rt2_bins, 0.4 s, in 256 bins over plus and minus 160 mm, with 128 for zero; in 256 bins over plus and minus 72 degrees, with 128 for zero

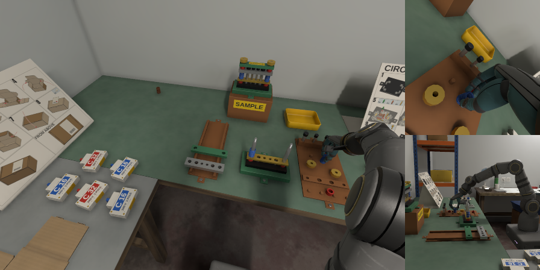R 537 -135 837, 0 0 -100, 100 0 0, 12, tips 13 27 105, 18 51 104, 4 51 102. Base. Camera 20 178 1345, 71 17 -69, 23 -97 0

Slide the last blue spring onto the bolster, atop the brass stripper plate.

0 123 140 153 128 128 128 255 128 128 128 128 128 128 128 128 128 128 128 128
